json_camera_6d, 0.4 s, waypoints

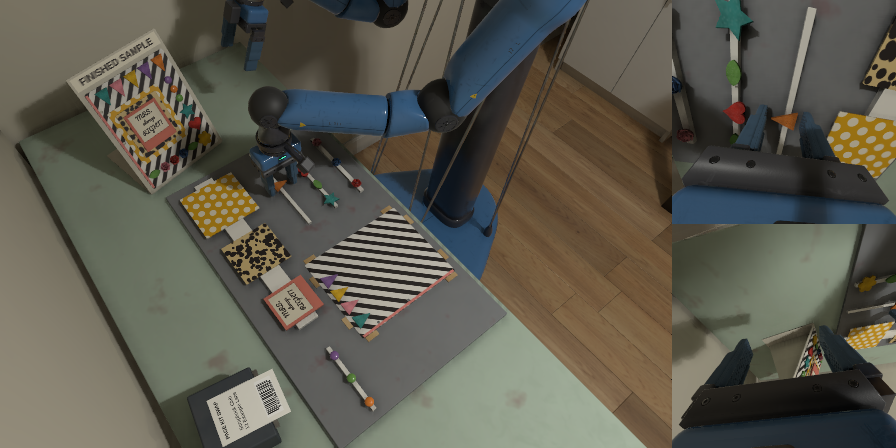R -222 -391 1125, -30 68 67, 59 68 -43, 94. L -121 -91 1081, 0 54 84, -80 50 -32, 47. Base. Camera 1692, 0 -54 -84
{"right": {"position": [-0.222, -0.391, 1.125], "rotation": [0.748, -0.265, 0.608, 0.593, 0.679, -0.433], "gripper": 0.094}, "left": {"position": [-0.121, -0.091, 1.081], "rotation": [0.598, 0.675, -0.432, -0.802, 0.505, -0.320], "gripper": 0.047}, "base": [0.000, 0.000, 0.000]}

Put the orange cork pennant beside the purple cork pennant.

{"right": {"position": [-0.222, -0.391, 1.125], "rotation": [0.748, -0.265, 0.608, 0.593, 0.679, -0.433], "gripper": 0.094}, "left": {"position": [-0.121, -0.091, 1.081], "rotation": [0.598, 0.675, -0.432, -0.802, 0.505, -0.320], "gripper": 0.028}, "base": [0.000, 0.000, 0.000]}
